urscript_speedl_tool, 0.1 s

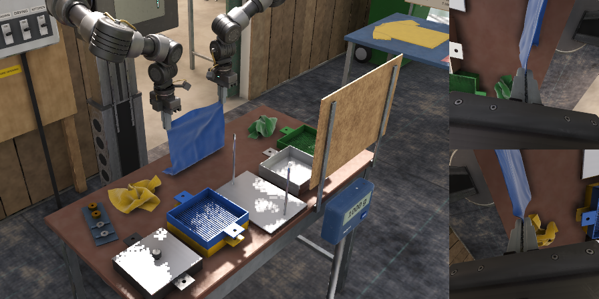R -194 835 1411, 0 100 1, 72 1 -69, 2. L -3 835 1607, -1 100 0, -71 0 70, 2. Base. Camera 1049, 0 55 83, 100 -1 0

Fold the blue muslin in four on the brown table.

speedl(in_tool([0.001, 0.062, 0.054, 0.00, 0.00, 0.00]), a=5) # right
rq_move(255) # right
speedl(in_tool([0.001, -0.060, 0.049, 0.00, 0.00, 0.00]), a=5) # left
rq_move(254) # left
set_base([0.000, 0.000, 0.00])
